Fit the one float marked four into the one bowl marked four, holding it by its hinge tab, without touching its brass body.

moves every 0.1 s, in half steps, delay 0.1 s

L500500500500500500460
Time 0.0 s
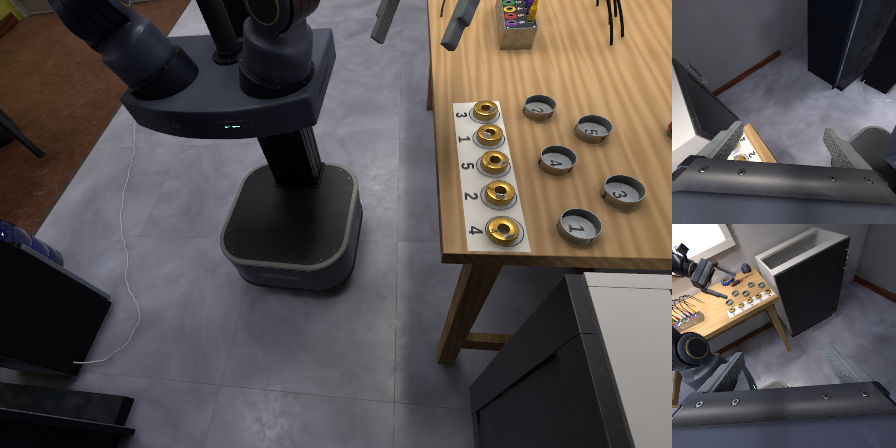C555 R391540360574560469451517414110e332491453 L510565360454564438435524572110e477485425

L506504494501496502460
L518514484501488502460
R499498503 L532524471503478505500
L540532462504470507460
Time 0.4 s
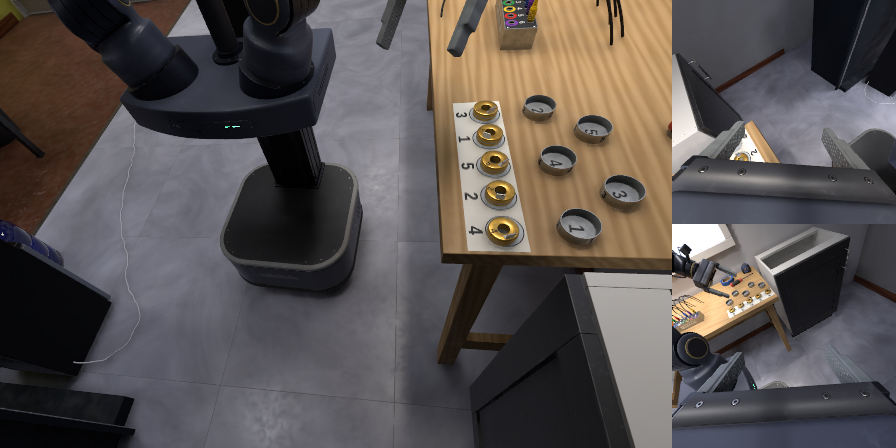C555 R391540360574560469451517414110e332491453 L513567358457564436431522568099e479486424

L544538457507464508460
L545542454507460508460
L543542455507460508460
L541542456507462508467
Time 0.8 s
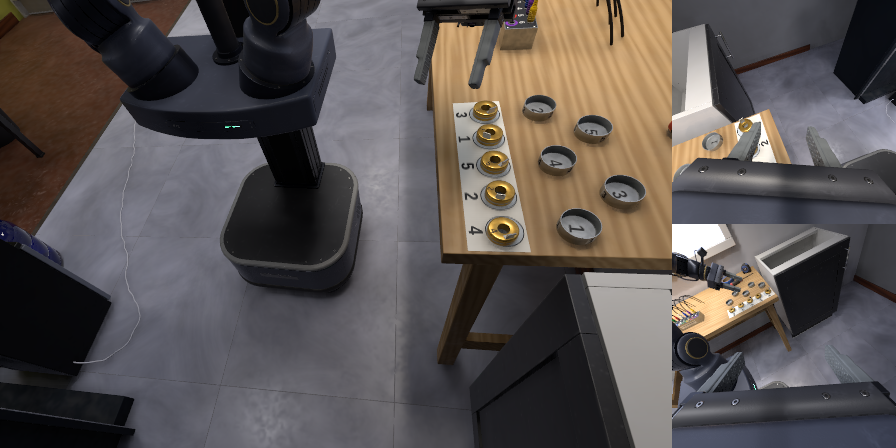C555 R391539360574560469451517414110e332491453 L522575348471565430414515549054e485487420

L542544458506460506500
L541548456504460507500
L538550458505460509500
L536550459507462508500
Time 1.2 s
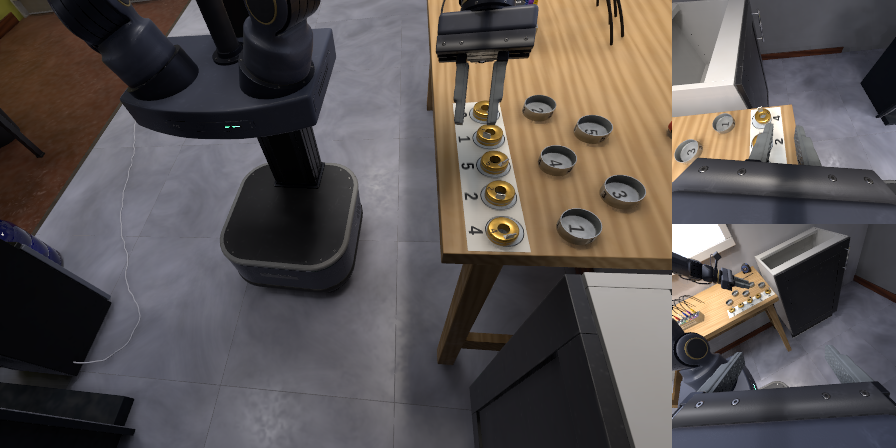C555 R391540360574560469451517415110e332491453 L530585339487566426403508525029e492490416

L533550459507460508500
L532552460507460508500
L527548463506466506500
L519538474504476502500
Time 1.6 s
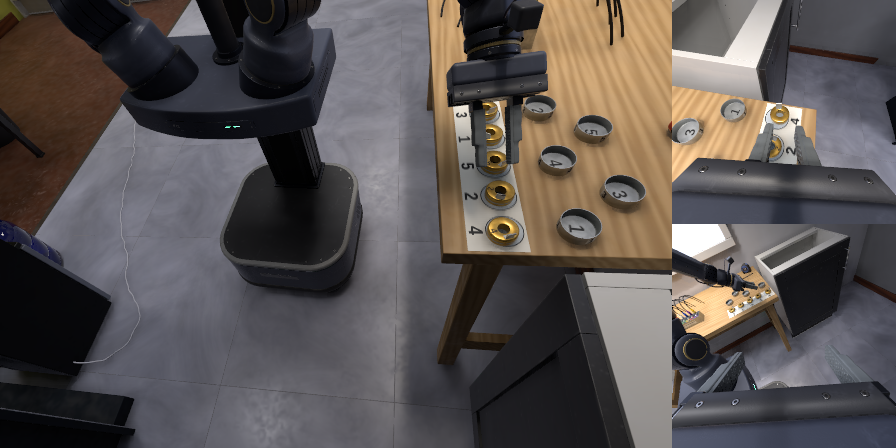C555 R391540360574560469451517415110e332491453 L537596331502570429400501498029e500494409

L511524484501486502500
L504510495
L500500500500498500500
hold
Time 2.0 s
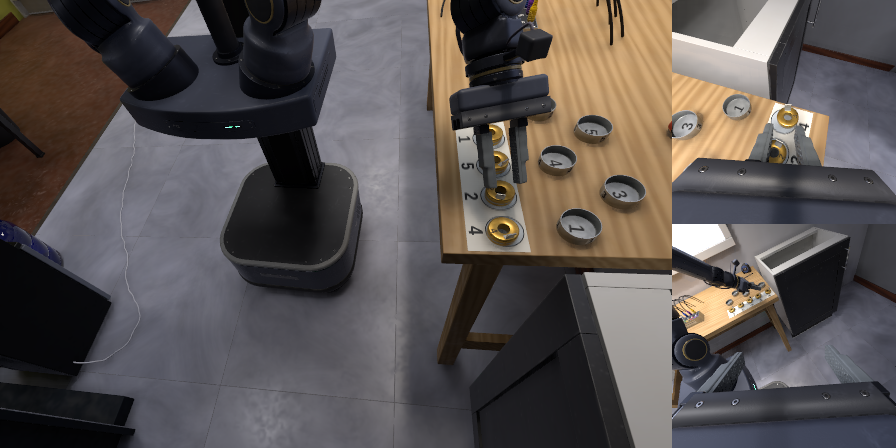C555 R391540360574560469451517415110e332491453 L540601327508571430401500489029e504497405

hold
L499500494500498500500
L499502479500496500500
L500508461503494501500
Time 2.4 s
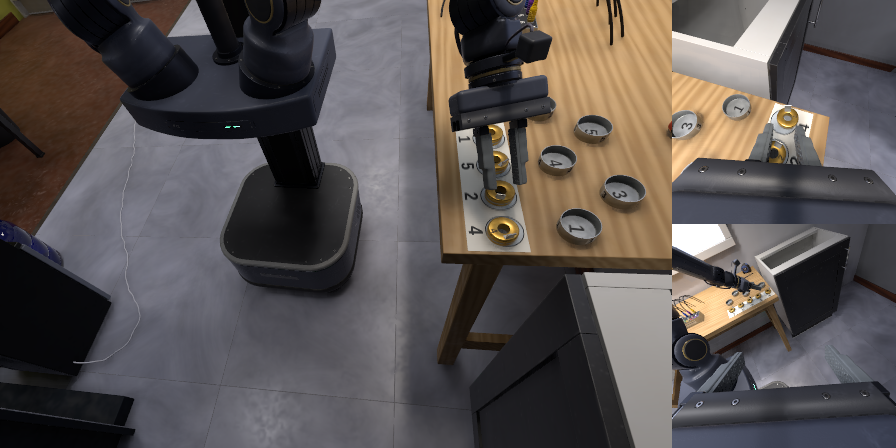C555 R391540360574560469451517414110e332491453 L539601326508571430401500488029e504497405

L500512446505490501500
L501514443505488501500
L501516448504490500500
L501514462504492500500
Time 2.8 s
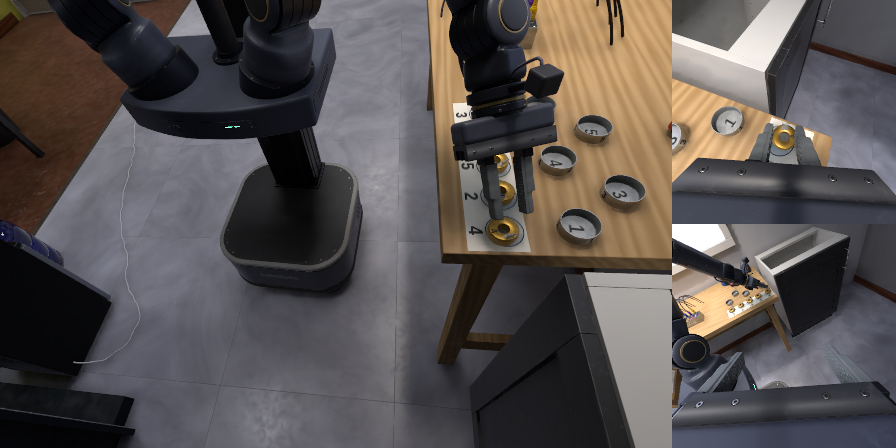C555 R391540360574560469451517415110e332491453 L540604315512573433402499481029e506500399

L501512478
L500512488
L501512495
L500508496
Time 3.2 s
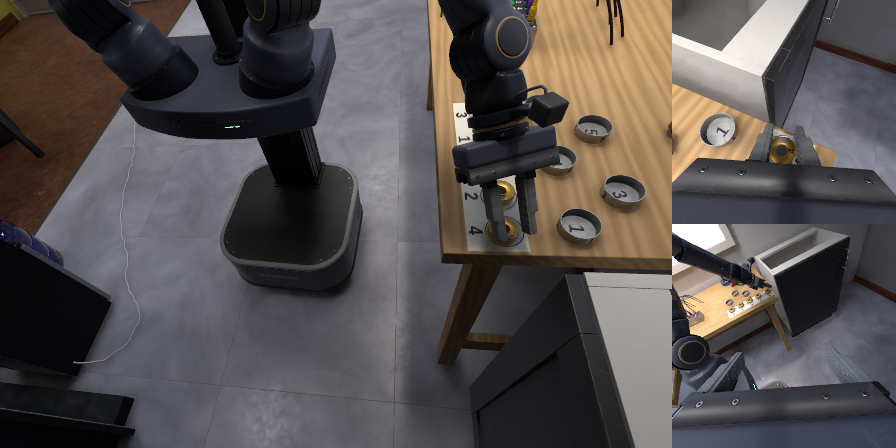C555 R391540360574560469451517415110e332491453 L540607311514575435402500479029e507503394

hold
hold
L499496503500500500471
L499498503
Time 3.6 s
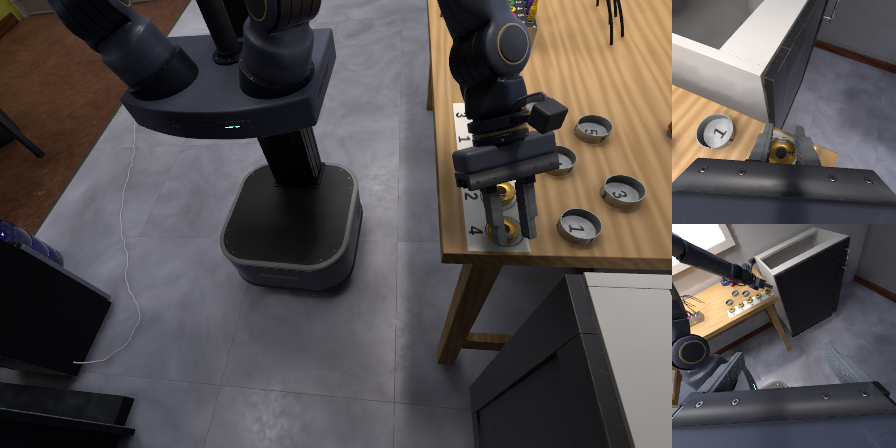C555 R391540360574560469451517415110e332491453 L540608310514575435402500479029e508504393

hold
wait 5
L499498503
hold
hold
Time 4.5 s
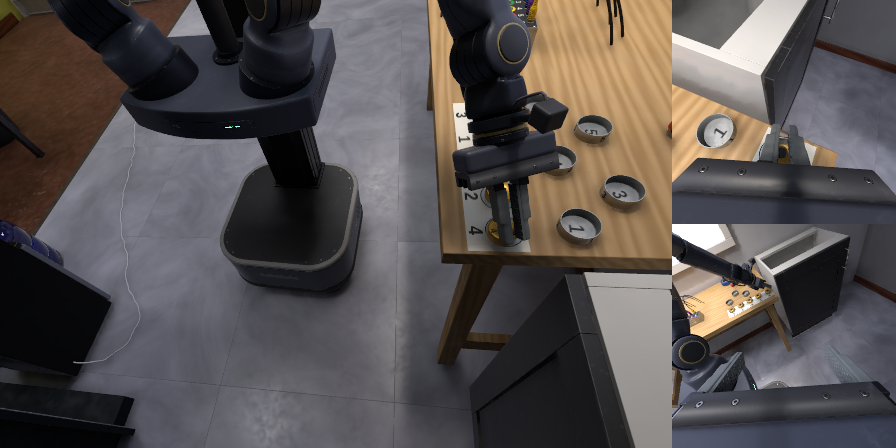C555 R391540360574560469451517414110e332491453 L540608310514575435402500479011e508504393

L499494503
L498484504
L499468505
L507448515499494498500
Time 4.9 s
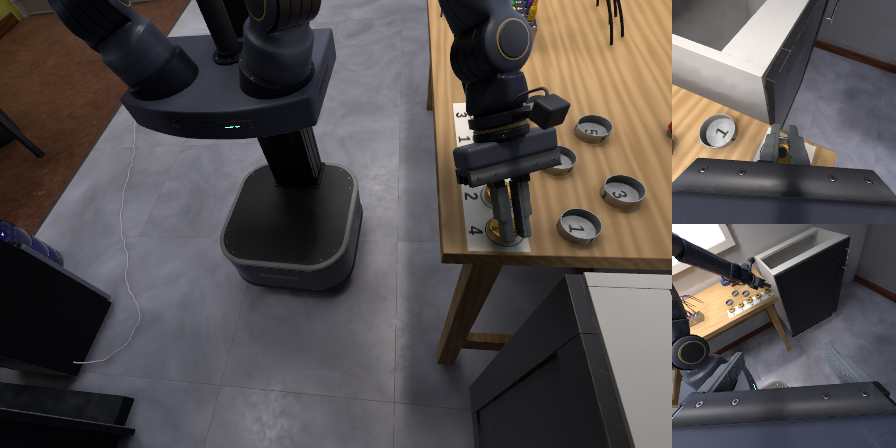C555 R391540360574560469451517415110e332491453 L540606310514575435402500479011e507504393

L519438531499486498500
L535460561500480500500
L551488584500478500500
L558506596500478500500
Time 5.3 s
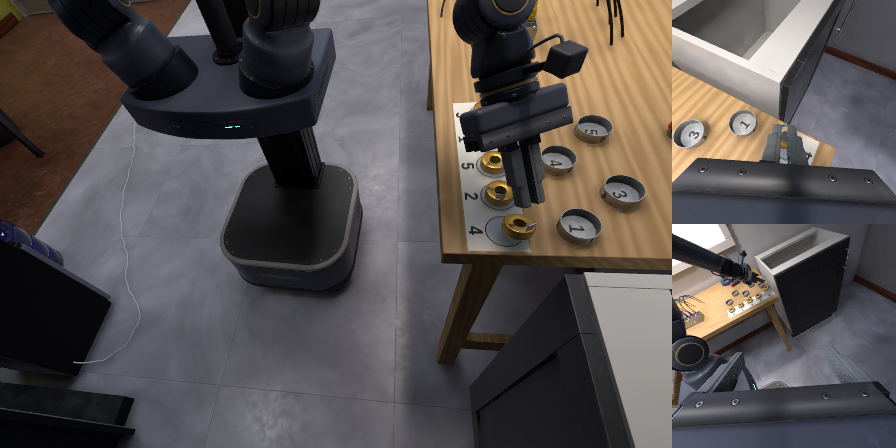C555 R391540360574560469451517414110e332491453 L545598319521574437405500469001e500497398

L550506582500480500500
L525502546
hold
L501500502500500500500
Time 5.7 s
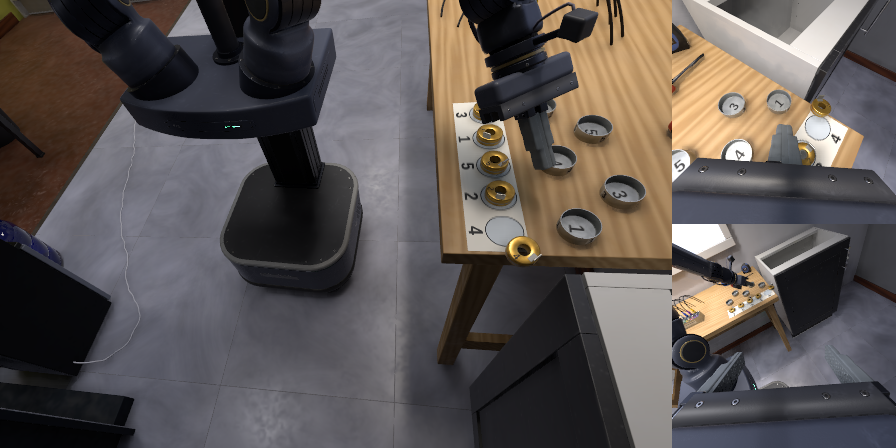C555 R391539360574560469451517414110e332491453 L553598332528574439409500459000e501496405

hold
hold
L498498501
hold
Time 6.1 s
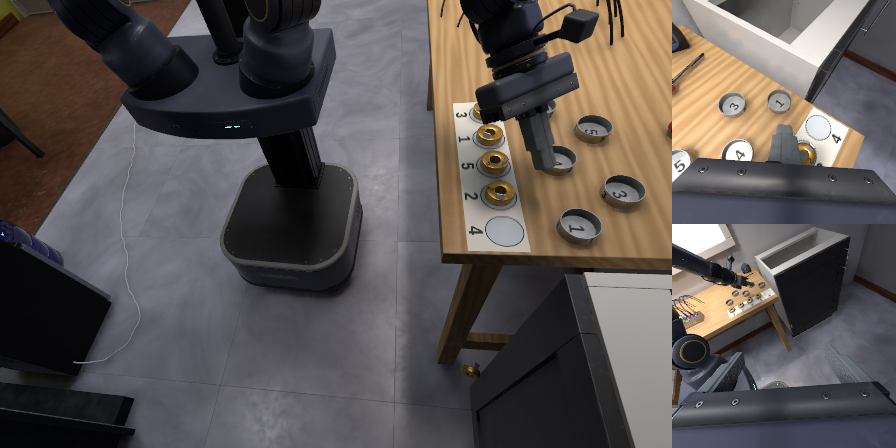C555 R391540360574560469451517414110e332491453 L553599332528574439409500459000e501496404

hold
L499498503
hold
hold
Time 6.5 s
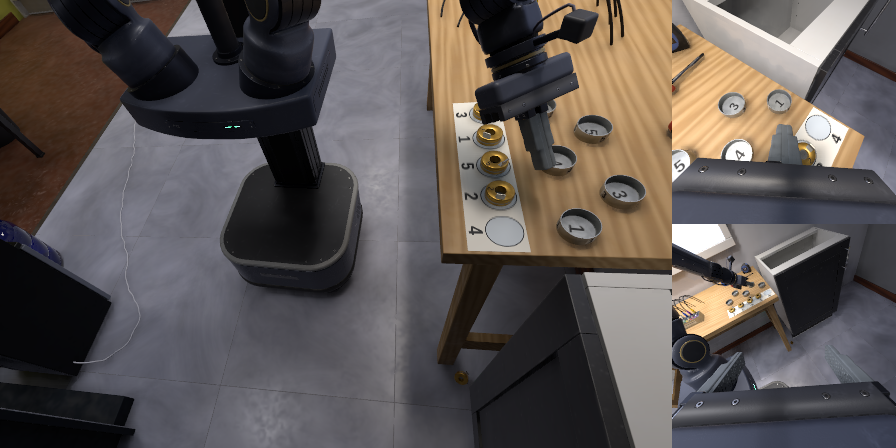C555 R391540360574560469451517414110e332491453 L553599332528574439409500459000e501496404

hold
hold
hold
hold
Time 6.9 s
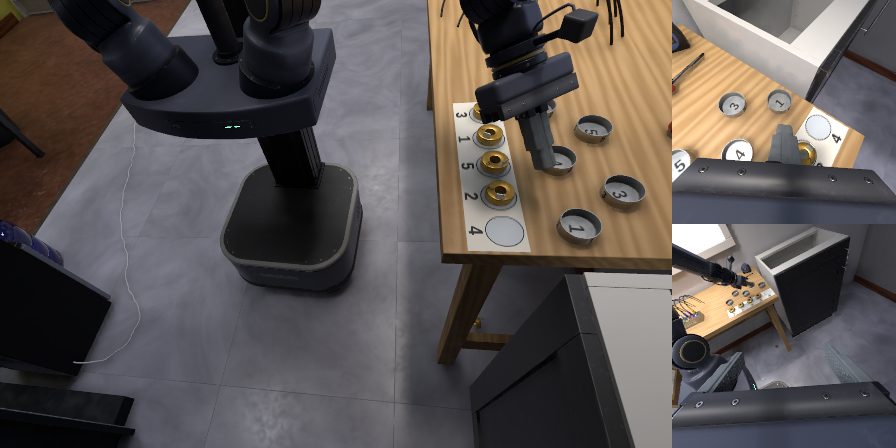C555 R391540360574560469451517414110e332491453 L553599332528574439409500459000e501496404

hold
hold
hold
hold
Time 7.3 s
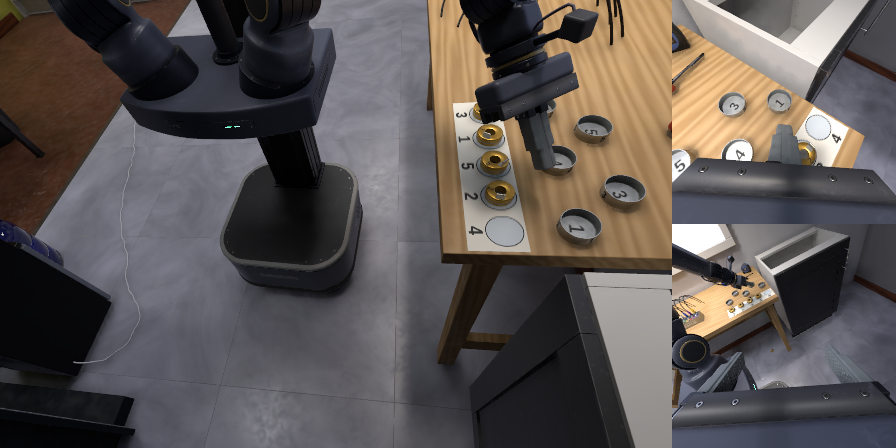C555 R391540360574560469451517415110e332491453 L553599332528574439409500459000e501496404

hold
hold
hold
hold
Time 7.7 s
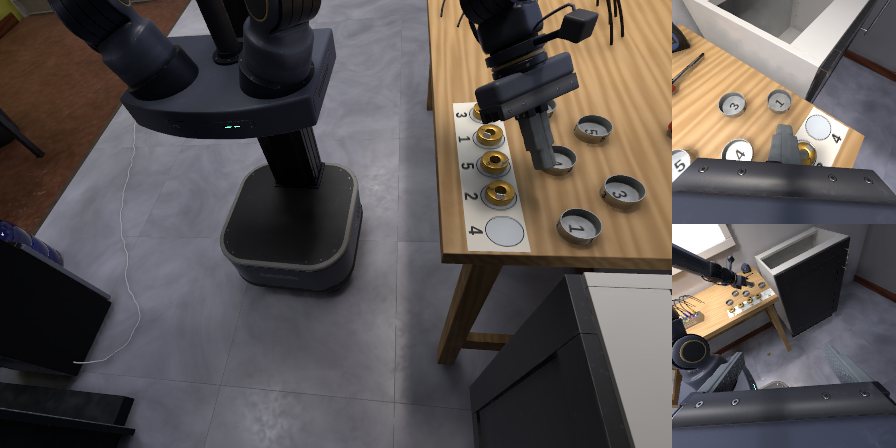C555 R391540360574560469451517415110e332491453 L553599332528574439409500459000e501496404

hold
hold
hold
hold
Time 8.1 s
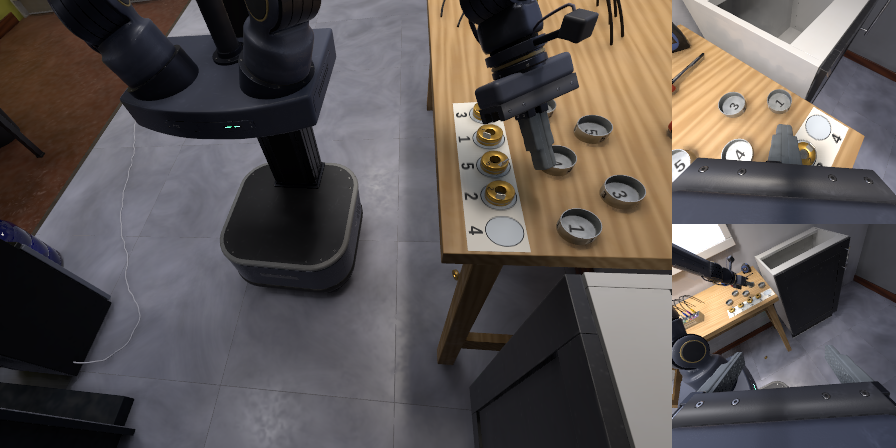C555 R391540360574560469451517415110e332491453 L553599332528574439409500459000e501496404

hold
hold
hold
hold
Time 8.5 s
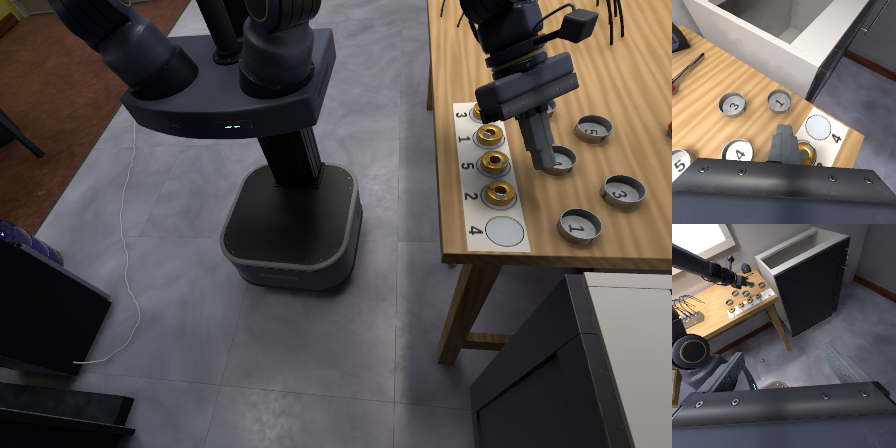C555 R391540360574560469451517414110e332491453 L553599332528574439409500459000e501496404

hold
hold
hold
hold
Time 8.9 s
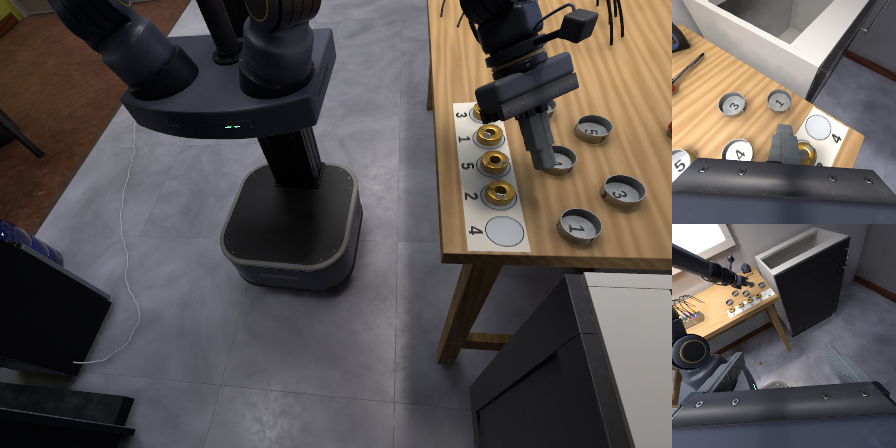C555 R391540360574560469451517414110e332491453 L553599332528574439409500459000e501496404

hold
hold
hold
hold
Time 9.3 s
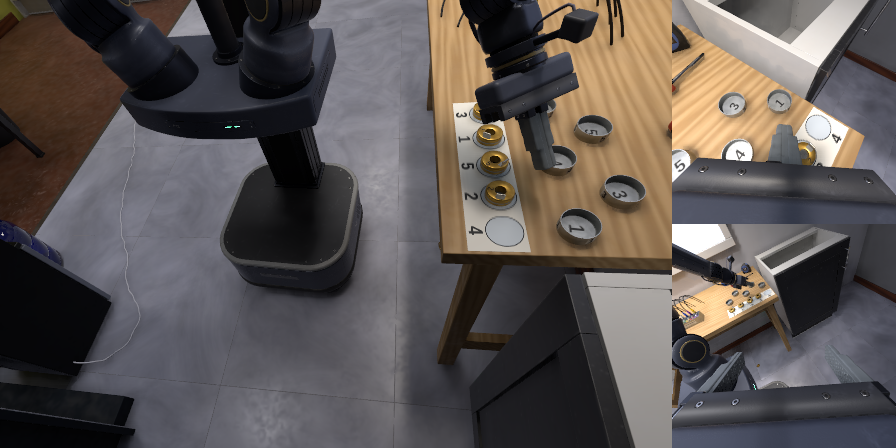C555 R391540360574560469451517414110e332491453 L553599332528574439409500459000e501496404

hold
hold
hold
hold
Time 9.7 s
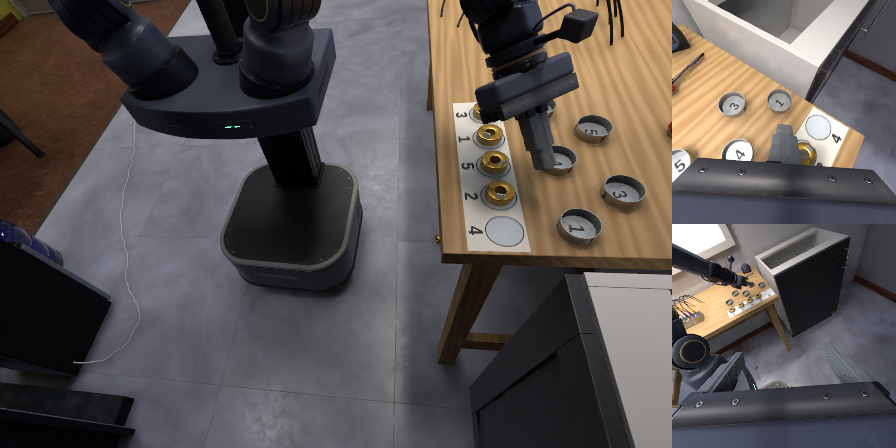C555 R391540360574560469451517414110e332491453 L553599332528574439409500459000e501496404

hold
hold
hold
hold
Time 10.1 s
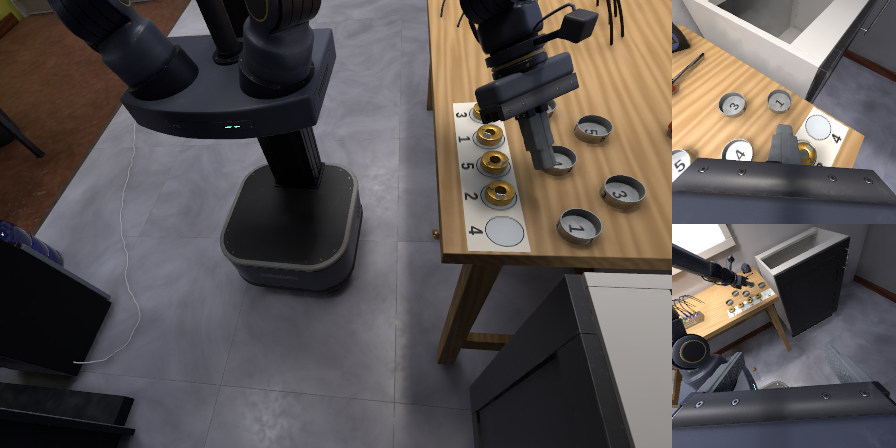C555 R391540360574560469451517414110e332491453 L553599332528574439409500459000e501496404

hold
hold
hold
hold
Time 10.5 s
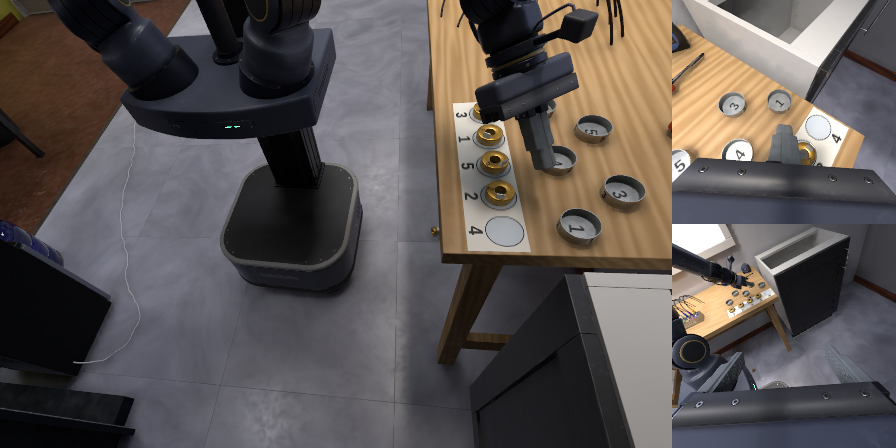C555 R391540360574560469451517414110e332491453 L553599332528574439409500459000e501496404

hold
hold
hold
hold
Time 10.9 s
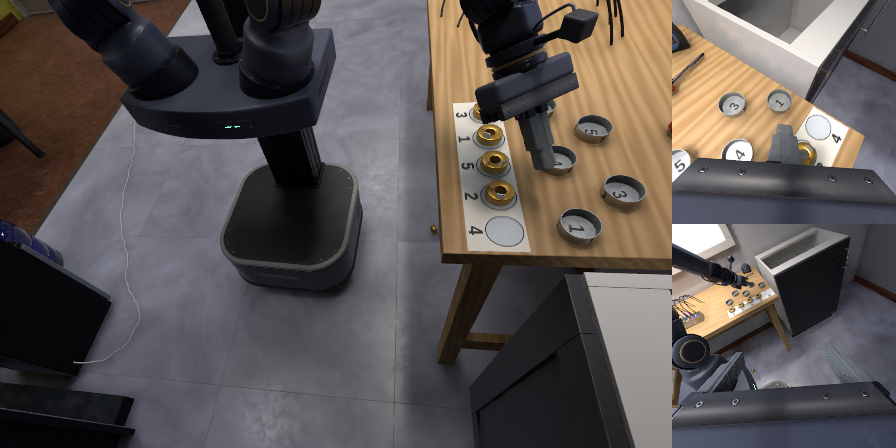C555 R391540360574560469451517414110e332491453 L553599332528574439409500459000e501496404

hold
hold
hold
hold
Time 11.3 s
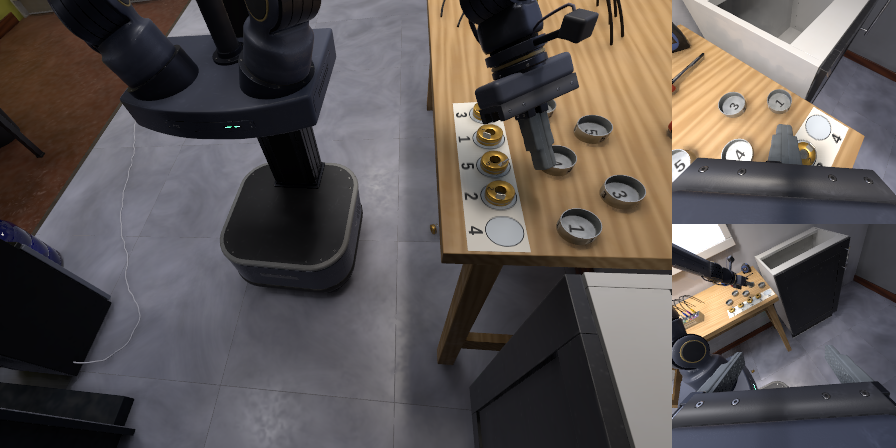C555 R391540360574560469451517415110e332491453 L553599332528574439409500459000e501496404

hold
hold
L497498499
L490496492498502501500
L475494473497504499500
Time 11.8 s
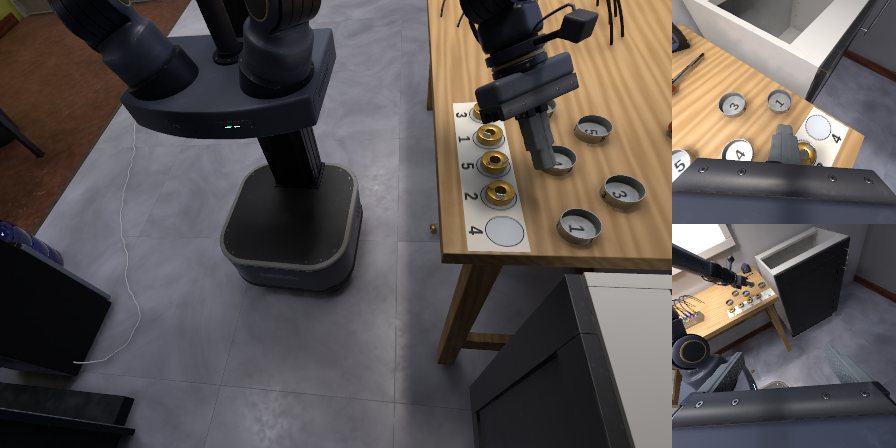C555 R391540360574560469451517414110e332491453 L553599332528574439409500459000e501496404

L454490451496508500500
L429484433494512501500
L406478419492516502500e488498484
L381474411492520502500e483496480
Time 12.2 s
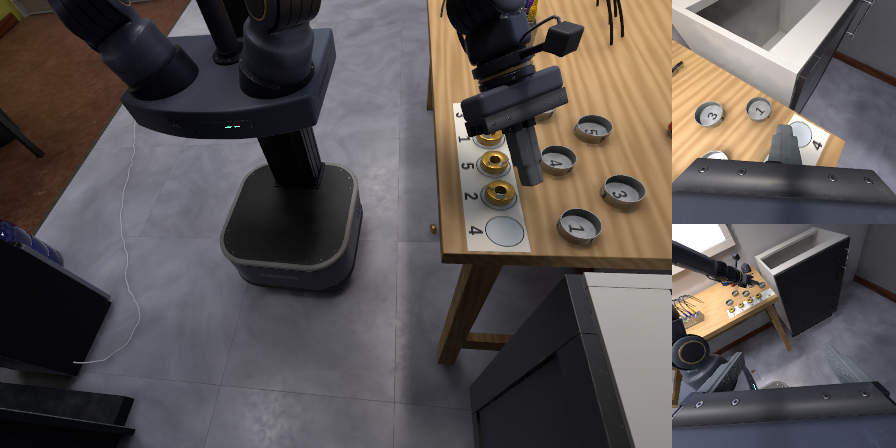C555 R391540360574560469451517415110e332491453 L545597322524573436407498464000e500496403

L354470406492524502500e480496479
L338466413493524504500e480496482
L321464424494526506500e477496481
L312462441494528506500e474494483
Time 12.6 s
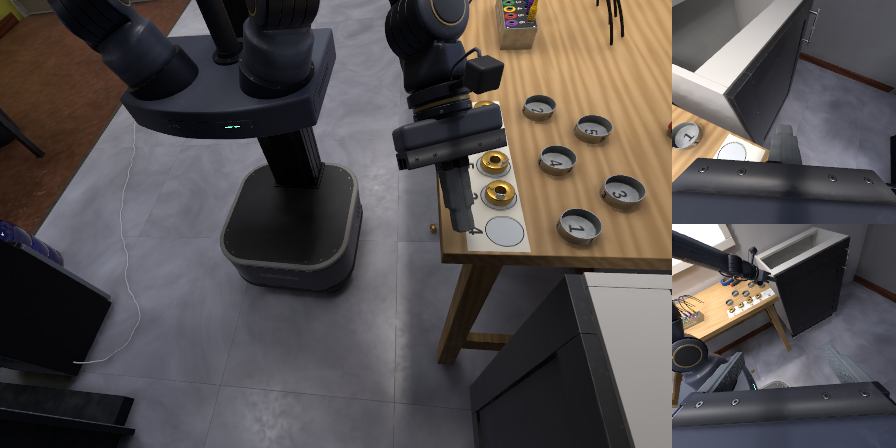C555 R391540360574560469451517415110e332491453 L516591303512570429402495479000e497495399

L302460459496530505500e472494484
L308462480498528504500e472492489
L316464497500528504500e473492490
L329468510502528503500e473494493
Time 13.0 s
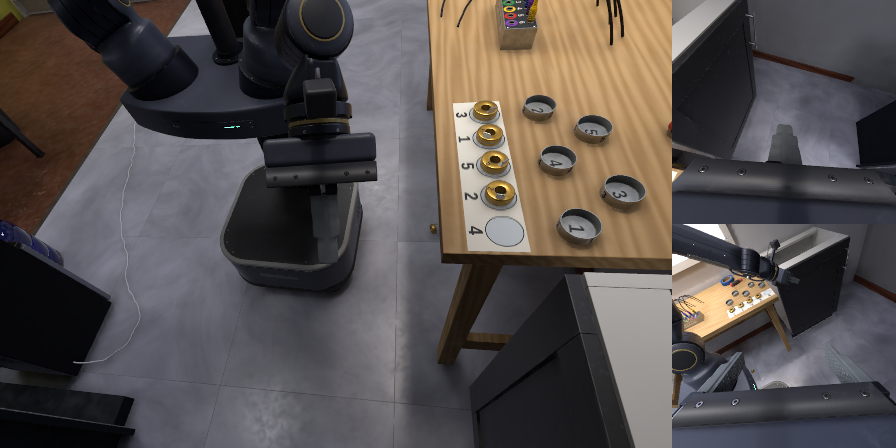C555 R391540360574560469451517415110e332491453 L477584294495568427400491499000e491494396

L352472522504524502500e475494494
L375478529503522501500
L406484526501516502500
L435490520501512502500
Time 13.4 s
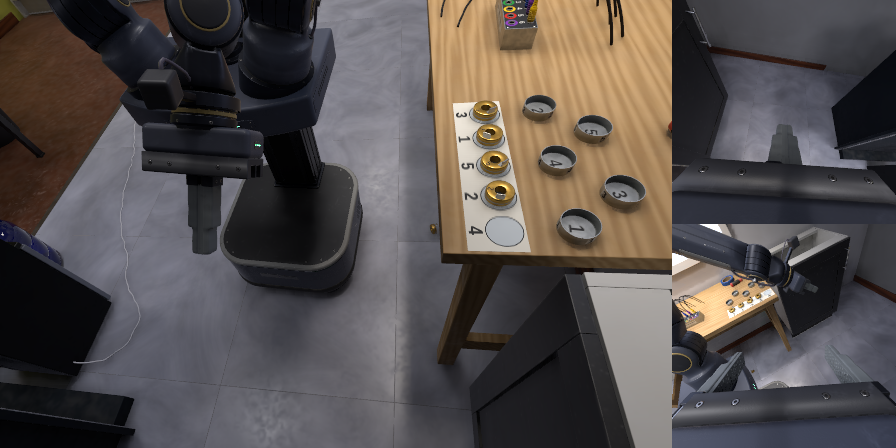C555 R391539360574560469451517414110e332491453 L446578297482569430402490516000e486492395

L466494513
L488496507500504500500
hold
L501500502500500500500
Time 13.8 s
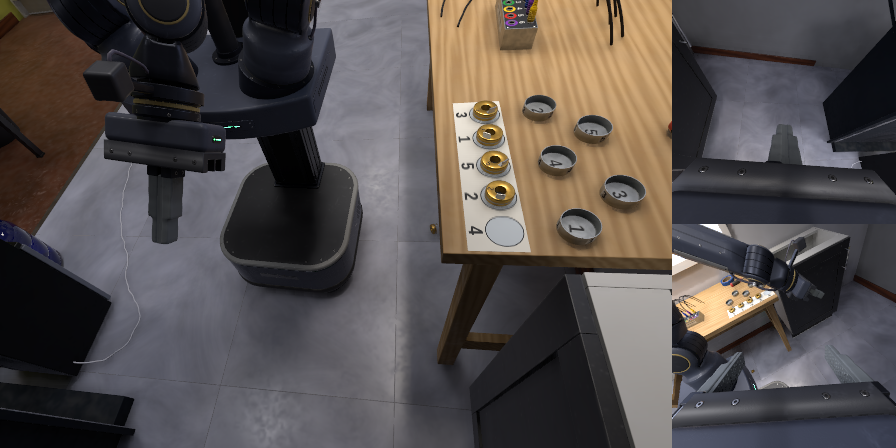C555 R391540360574560469451517415110e332491453 L436577300477570432403489521000e485492394

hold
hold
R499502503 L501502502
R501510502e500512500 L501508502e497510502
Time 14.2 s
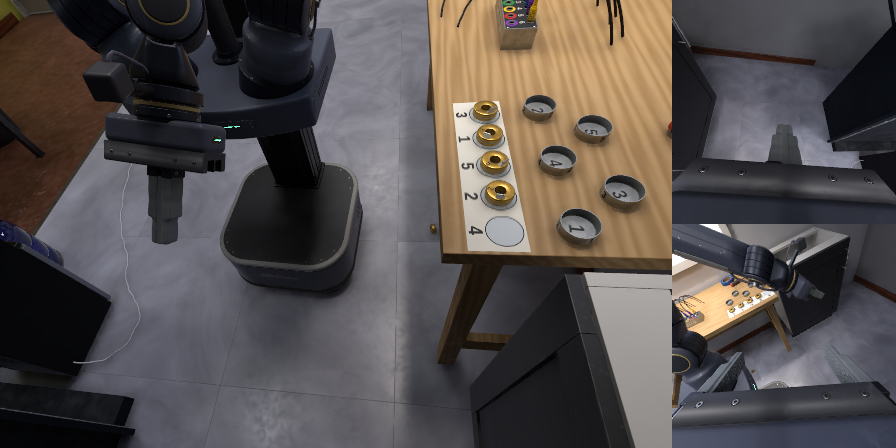C555 R391540360574560469451517415110e332491453 L436577300477570432403490521000e485492394

R501518502e500520500 L501516502e498518504
R501524502e500528500 L499522503e499526503
R499528503e500532500 L499528503e501532502
R499536503e500538500 L499536503e500538500
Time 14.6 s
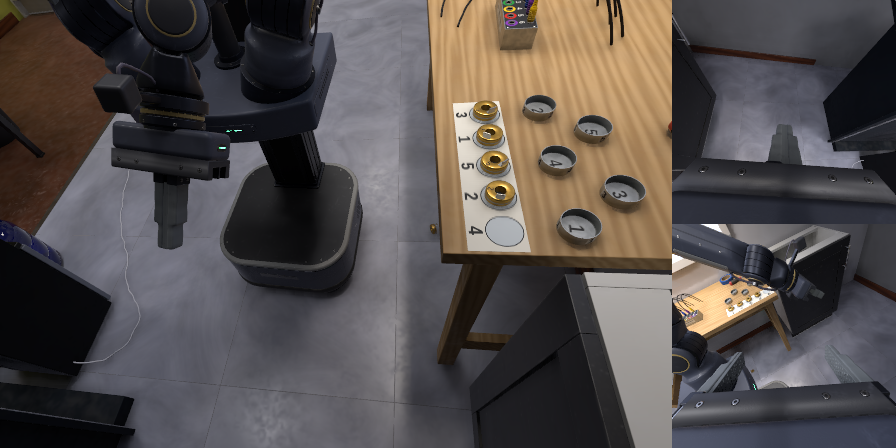C555 R391543360574560469451517415110e332494453 L437580300478570432403489521000e484495394

R499542503e500542500 L501544502e499542498
R502546503e500542500 L501548502e496542498
R502552503e502542499 L499550503e495544496
R501548502e502544499 L499546503e499544498
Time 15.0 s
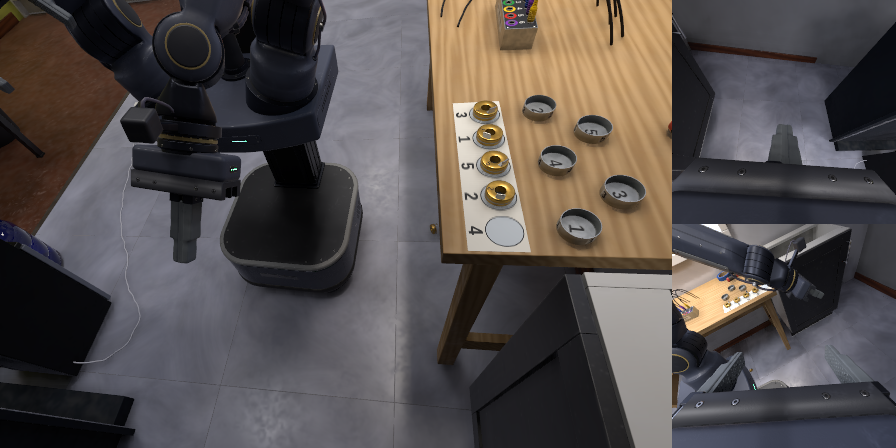C555 R391552360574560469451517414110e332502453 L437590299478570432403489521000e484504394

R499544503e500544500 L501544502e500544500
R499546503e500546500 L502546503e499546498
R499546503e500544500 L499546503e499544498
R501538502e500542500 L501538502e500542500
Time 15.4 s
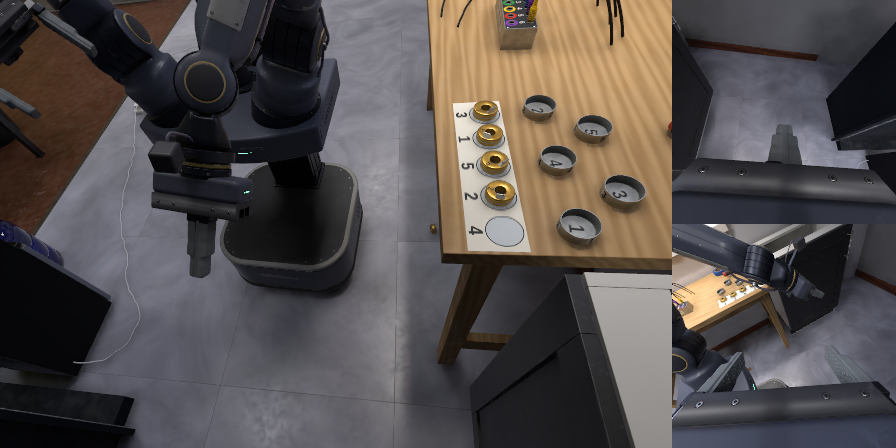C555 R391562360574560469451517415110e332512453 L437600300478570432403489521000e484513394

R501538502e500542500 L501538502e500542500
R501542502e500542500 L501540502e500542500
R499542503e500542500 L499542503e500542500
R499540503e500544500 L498540501e500542500
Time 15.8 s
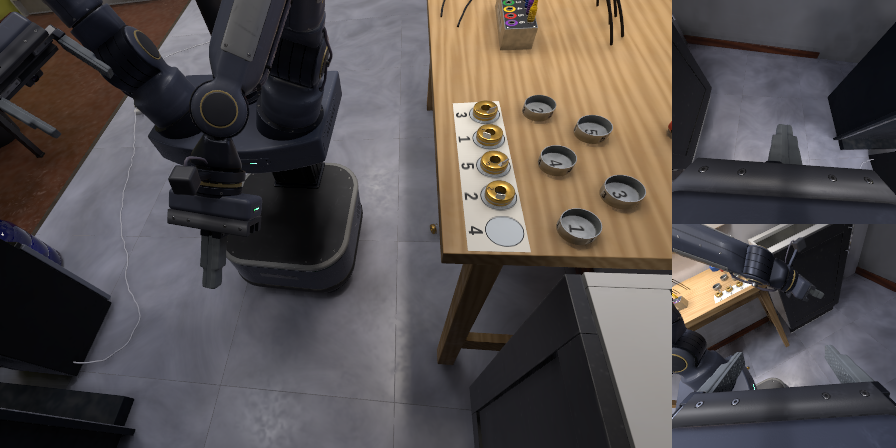C555 R391571360574560469451517414110e332520453 L437608300478570432403489521000e484522394

R499542503e498544501 L499542503e500544500
R501542502e500544500 L501542502e500544500
R501544502e500544500 L501544502e499544498
R501542502e500544500 L500542500e500544500
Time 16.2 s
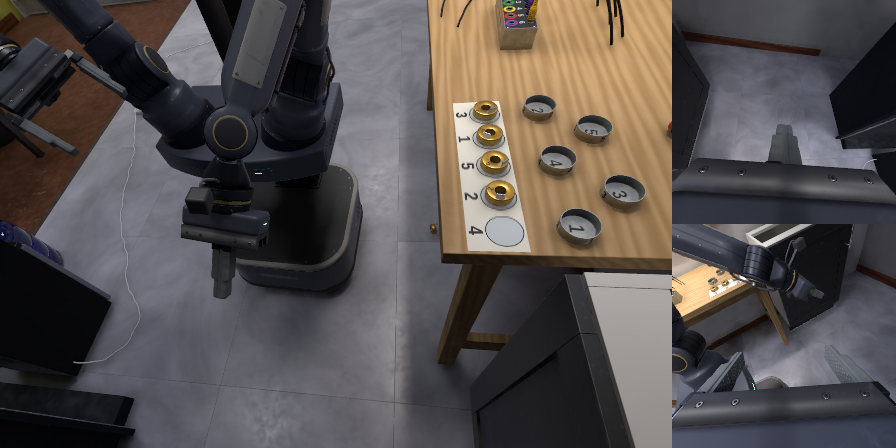C555 R391580360574560469451517414110e332529453 L436618300478570432403490521000e484531394

R501542502e500546500 L499542503e500546500
R499544503e500546500 L501544502e500546500
R499544503e500544500 L501542502e500544500
R501542502e500542500 L500540500e500544500
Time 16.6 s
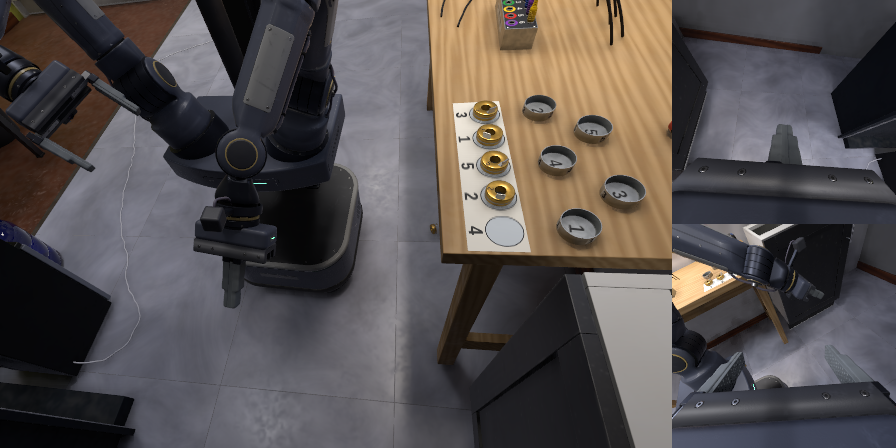C555 R391589360574560469451517414110e332539453 L437627300478570432403489521000e484540394

R501542502e500542500 L499542503e500544500
R501544502e500544500 L499544503e500544500
R501540502e500544500 L499540503e500544500
R499542503e500544500 L501542502e500544500
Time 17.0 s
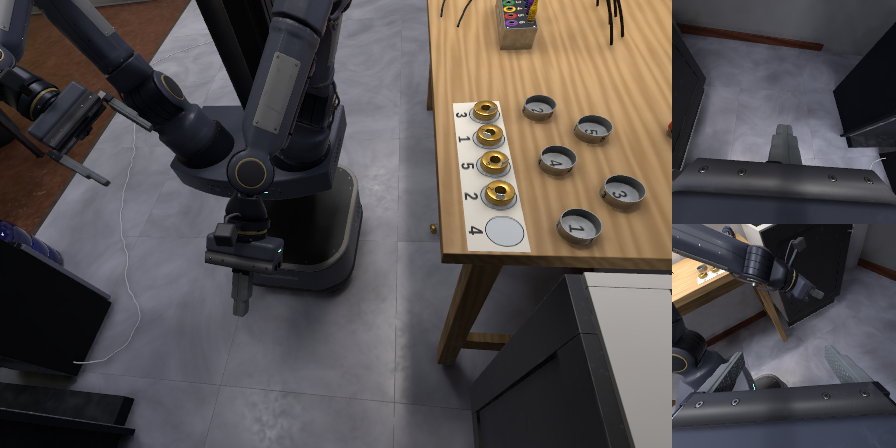C555 R391598360574560469451517415110e332548453 L436636300477570432403489521000e484549394

R499542503e500544500 L501542502e500544500
R499544503e500544500 L500544500e499544498
R501544502e499544498 L500542500e499544498
R501542502e500544500 L501542502e501544502
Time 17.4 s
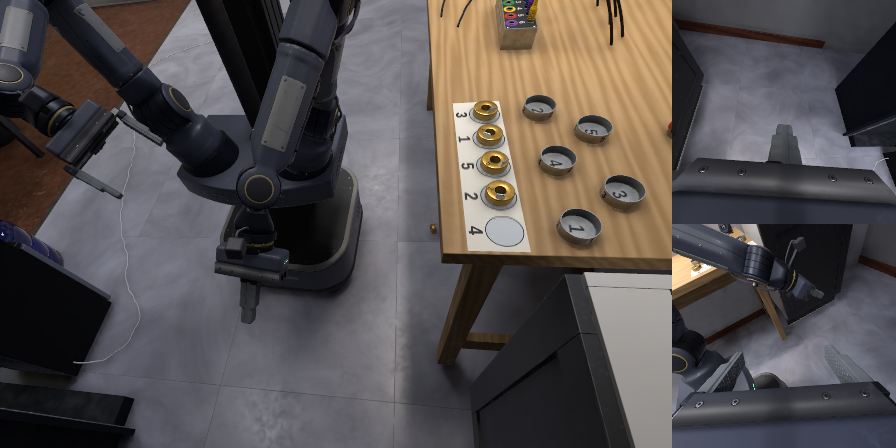C555 R391607360574560469451517414110e332557453 L436645300478570432403489521000e483558394

R501538502e500542500 L501538502e501542502
R498540501e500542500 L499540503e500542500
R501542502e500542500 L498540501e500542500
R501544502e500544500 L499542503e500544500
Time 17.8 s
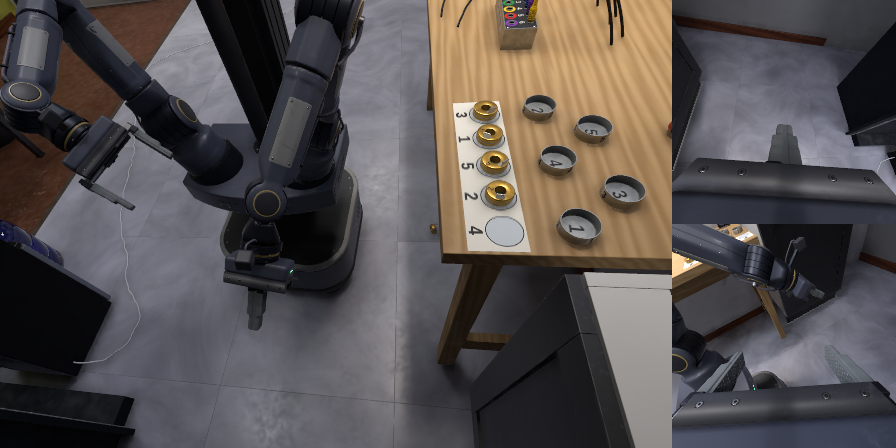C555 R391616360574560469451517414110e332566453 L437654300478570432403489521000e484567394

R501542502e500544500 L501542502e500544500
R499542503e500544500 L501542502e500544500
R498542501e500542500 L500542500e500544500
R500542500e500542500 L501542502e500544500
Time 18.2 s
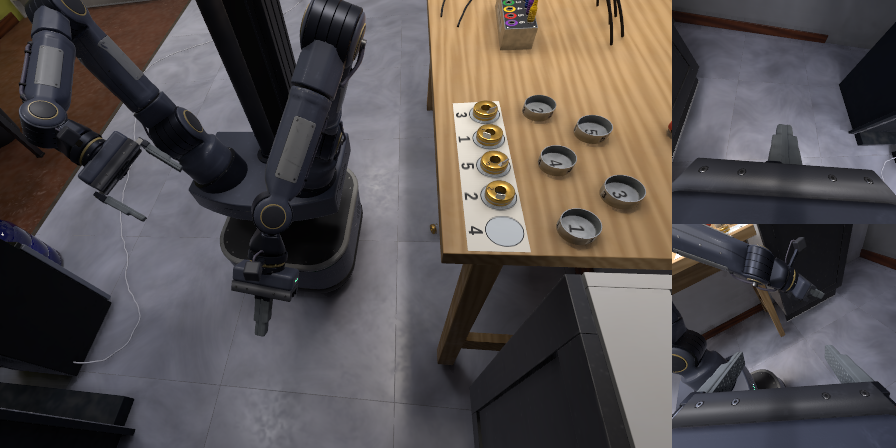C555 R391625360574560469451517414110e332575453 L436663300478570432403489521000e484576394

R501544502e500544500 L501544502e500544500
R501540502e500544500 L501542502e501544502
R499534503e499544503 L498534501e504542502
R501528502e499542503 L500528500e506542506
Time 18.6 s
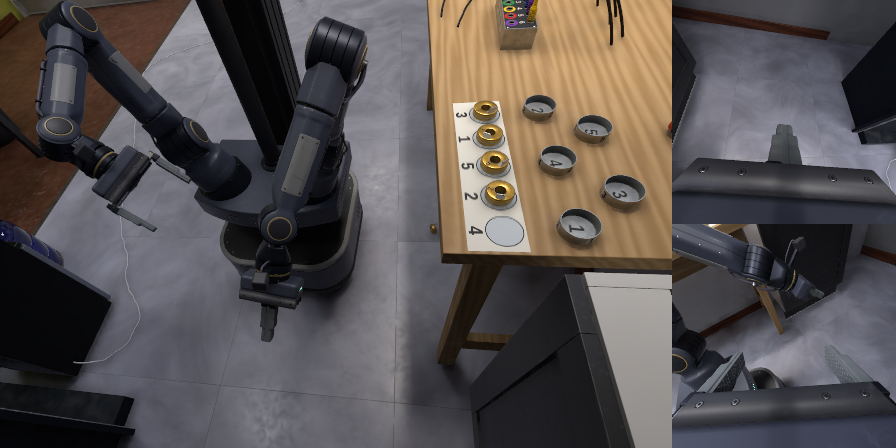C555 R391634360574560469451517414110e332584453 L437672300477570432403489521000e484585394

R501522502e500532500 L501520502e505532504
R500514500e500518500 L501512502e501518502
R498508501e500508500 L501508502e499508498
hold
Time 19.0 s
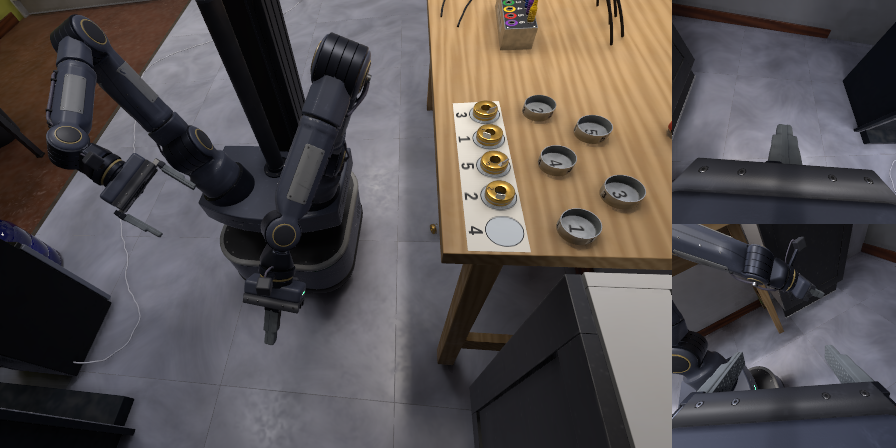C555 R391639360574560469451517415110e332591453 L437676300478570432403490521000e484592395

hold
hold
R501506502 L500504500
R501518502e500518500 L500516500e500518500
R501532502e500534500 L498532501e500534500
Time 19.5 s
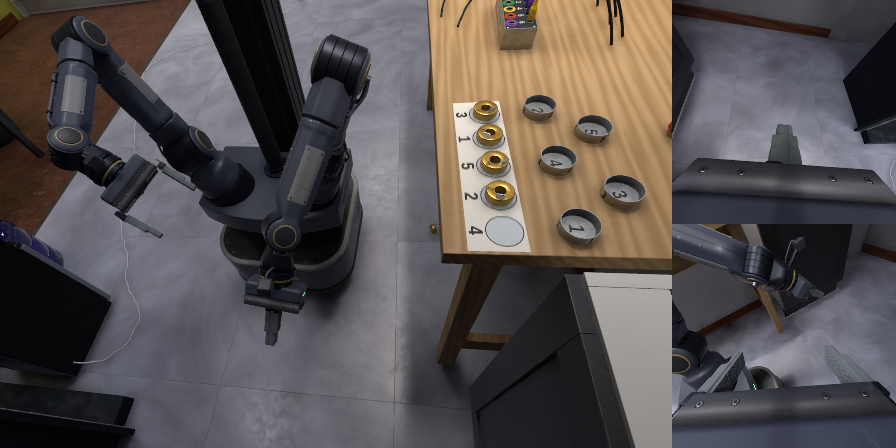C555 R391640360574560469451517414110e332591453 L437677300478570432403489521000e484592394

R501536502e500542500 L499536503e501542502
R501528502e500532500 L501528502e501532502
R501514502e500516500 L501514502e501516502
hold
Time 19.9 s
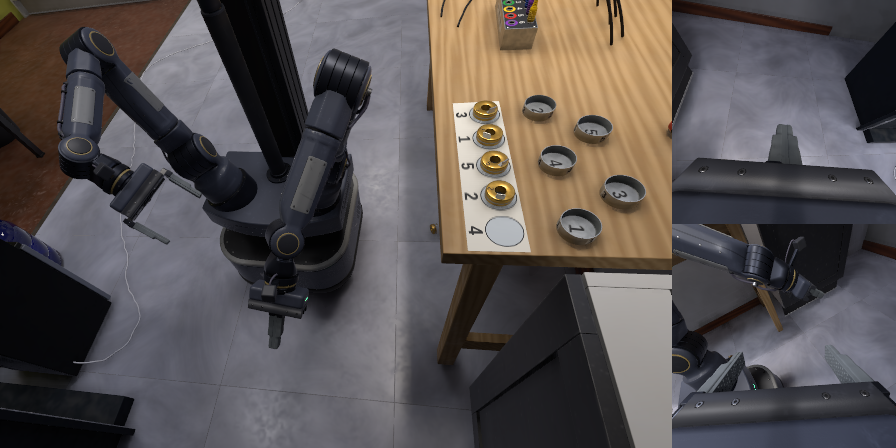C555 R391647360574560469451517415110e332598453 L437684300478570432403490521000e484599395

hold
hold
hold
R498500501
L507508500502498499500
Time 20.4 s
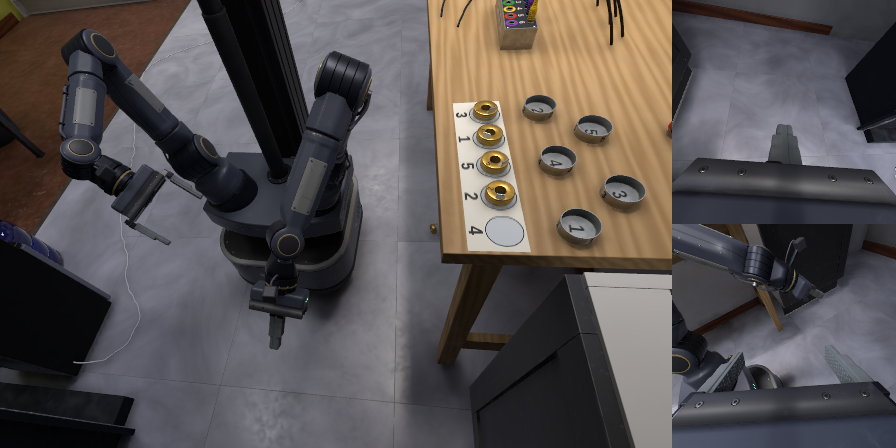C555 R391647360574560469451517415110e332598453 L436685300477570432403489521000e484599395

L521528499507496496500
L544558499514490489500
L566588505521486485500
L589618512530482480500
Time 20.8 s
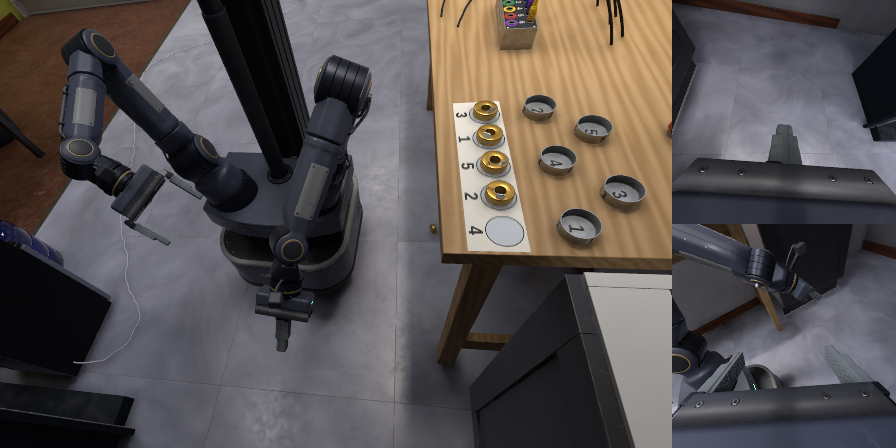C555 R391647360574560469451517415110e332598453 L441691300482574435402492518000e484600392

L613642528538478474500
L625654548543476471500
L639664575550474467500
L646668603555474464500
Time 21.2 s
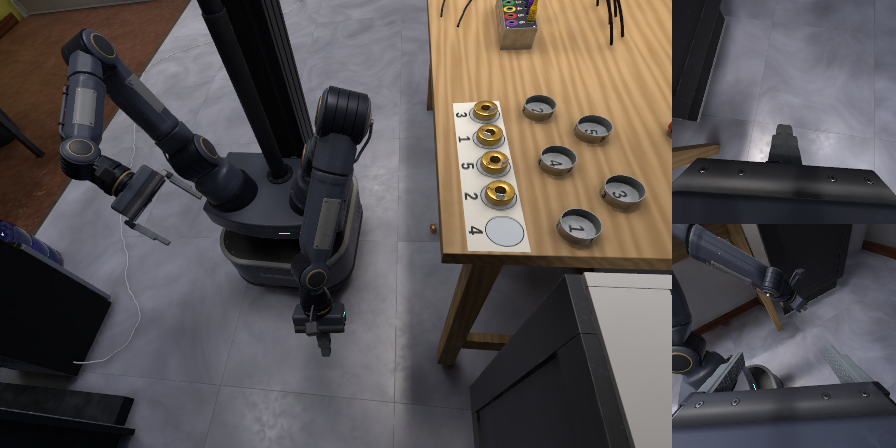C555 R391647360574560469451517415110e332598453 L462718305504589455400506503000e483607378

L648658628560476464500
L642642650564478466500e524594420
L634624671566480467500e531604428
L617598677564484471500
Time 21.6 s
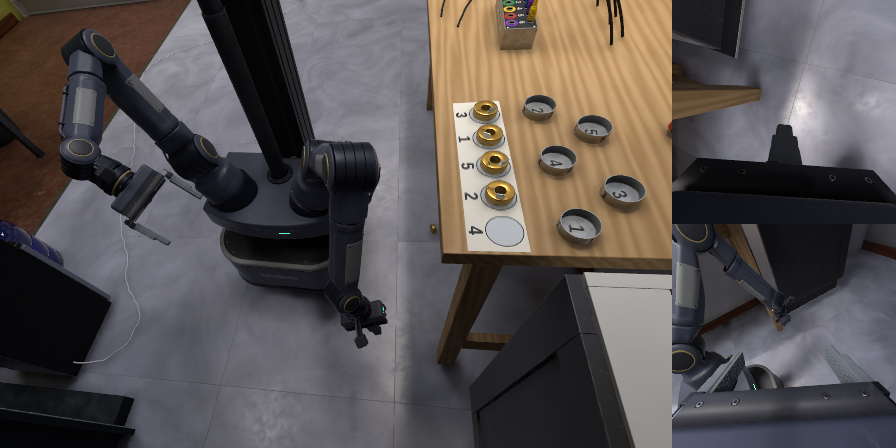C555 R391647360574560469451517415110e332598453 L492752330532595498405532494000e486624360

L600576678563486473500
L580552667558488476500
L565536654553490480500
L550520633545494485500
